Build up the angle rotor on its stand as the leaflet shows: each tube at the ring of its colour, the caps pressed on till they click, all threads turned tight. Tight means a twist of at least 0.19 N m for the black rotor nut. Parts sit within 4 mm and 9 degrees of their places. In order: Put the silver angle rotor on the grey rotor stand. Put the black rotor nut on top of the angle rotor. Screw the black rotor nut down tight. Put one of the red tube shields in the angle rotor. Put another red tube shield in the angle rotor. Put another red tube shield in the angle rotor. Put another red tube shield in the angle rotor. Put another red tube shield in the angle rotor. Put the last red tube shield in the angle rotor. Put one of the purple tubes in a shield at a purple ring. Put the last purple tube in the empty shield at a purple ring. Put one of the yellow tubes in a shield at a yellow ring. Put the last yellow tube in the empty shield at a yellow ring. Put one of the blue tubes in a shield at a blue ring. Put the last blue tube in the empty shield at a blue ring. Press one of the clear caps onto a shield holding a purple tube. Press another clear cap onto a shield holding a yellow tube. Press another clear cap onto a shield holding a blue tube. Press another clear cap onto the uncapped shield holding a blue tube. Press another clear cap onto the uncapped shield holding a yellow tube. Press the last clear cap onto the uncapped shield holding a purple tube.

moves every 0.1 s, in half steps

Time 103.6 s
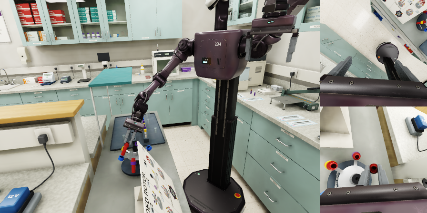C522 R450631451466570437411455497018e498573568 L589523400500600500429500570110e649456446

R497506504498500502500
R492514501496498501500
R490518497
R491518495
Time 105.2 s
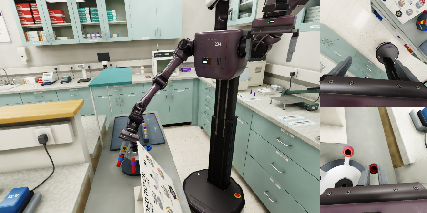C522 R442646447467569435411454497022e499574557 L589523400500600500429500570110e649456446

hold
hold
hold
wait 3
R504498503
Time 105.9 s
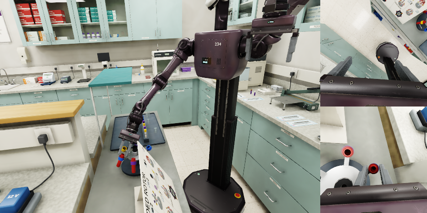C522 R442646447467569435411454497029e499574557 L589523400500600500429500570110e649456447

hold
hold
hold
R510476517498504500500
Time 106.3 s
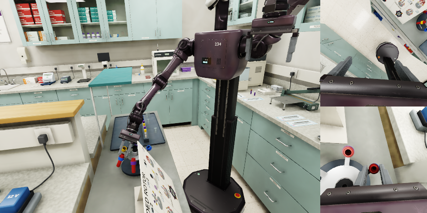C522 R443645447466569436411454498029e499574557 L589523400500600500429500570110e649456446

R519458537496508497500
R515460567495518495500
R506472592491528493500
R500482601489534490500e516496587
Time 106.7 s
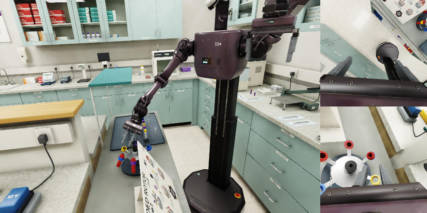C522 R445638463459567438410459515029e501575574 L589523400500600500429500570110e649456447

R496488600489534490500
R493494598489534490500
R493496596489534490500
R493496596489534490500
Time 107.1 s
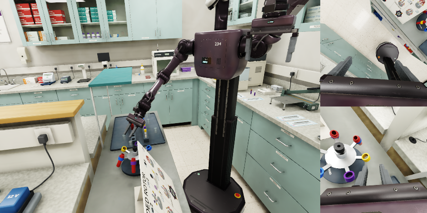C522 R444636481450566444414467538029e506572592 L589523400500600500429500570110e649456446

R493496598489534490500
R494496600489536490500
R495496598491534491500
R495498598491534491500
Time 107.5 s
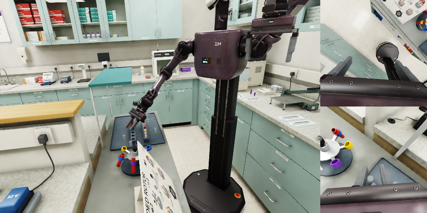C522 R442636506440566455427478564029e511567606 L589523400500600500429500570110e649456446

R493498596489534490500
R493498598489534490500e520470545
R495500598491534493500e521470541
R495502598491534493500e525474538
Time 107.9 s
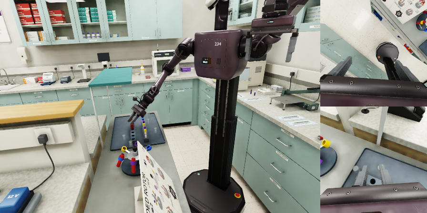C522 R441636525435567464442487581029e516560617 L589523400500600500429500570110e649456446

R497508596489534490500e530480532
R497516596489536490500e533488525
R497528594491534491500e532496516
R498542570495524493500
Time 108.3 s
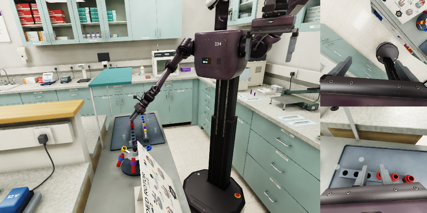C522 R440640546433570476465498594029e523557623 L589523400500600500429500570110e649456446

R498546542496514497500
R500530518498508500500
hold
hold
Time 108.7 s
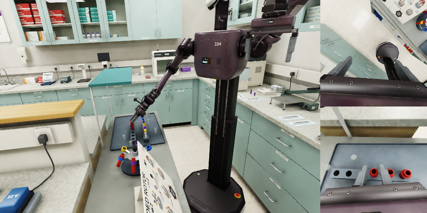C522 R439646552432570480472500596029e526560622 L588523400500600500429500570110e649456446

hold
hold
hold
R504512501
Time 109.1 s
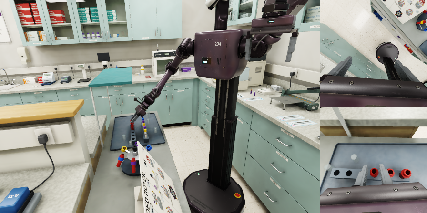C522 R439646552432570480472500596029e526560622 L589523400500600500429500570110e649456446

R504526501
R502528500
R502524500
R502514500
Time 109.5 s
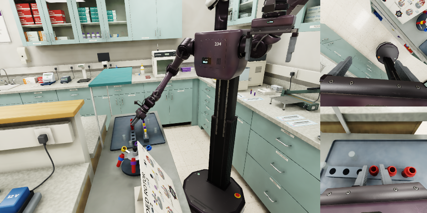C522 R440653551432571480472500596029e526563619 L589523400500600500429500570110e649456446

R502506502
R502500502
hold
R502498500500500500480
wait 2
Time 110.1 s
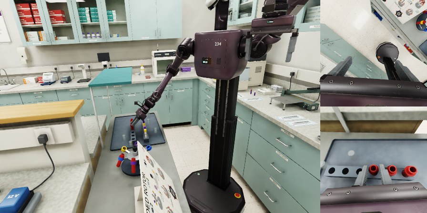C522 R440653552432571480472500596029e526564619 L589523400500600500429500570110e649456446

hold
hold
hold
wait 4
R502498498
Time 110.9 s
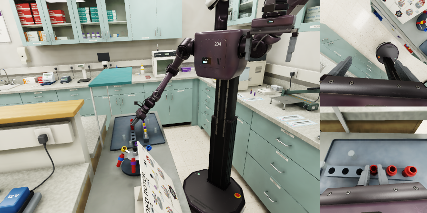C522 R439653552432571480472500596018e526564619 L589523400500600500429500570110e649456446

hold
hold
hold
R502478500
R502458500
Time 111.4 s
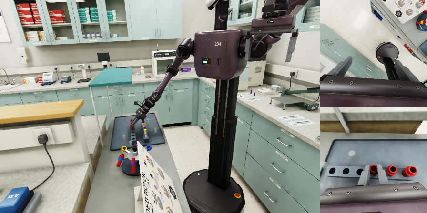C522 R439651551432570480472500596018e526563620 L589523400500600500429500570110e649456446

R502450500e491470521
R505450497
R510450471503498496500
R518454444503496490500
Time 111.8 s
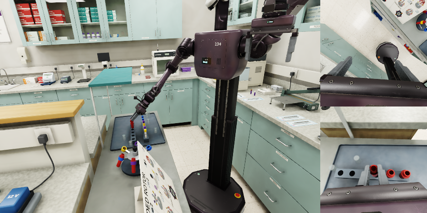C522 R440641549433572480471500596018e525558623 L589523400500600500429500570110e649456446

R521462420506494489500
R527472405506494487500
R530478399506494485500e478552442
R530484399506494483500e481560429
